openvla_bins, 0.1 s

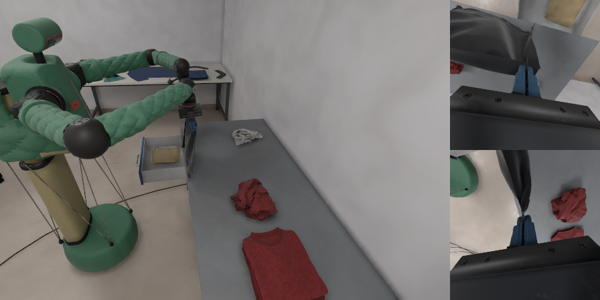R -165 -113 1156, 4 79 61, 97 -17 15, 2. L -238 -314 1426, 4 80 60, -21 -58 79, 2. Base. Camera 1814, 5 -81 -58

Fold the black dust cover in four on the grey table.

140 134 135 130 131 123 0 141 133 135 129 132 123 7 128 128 128
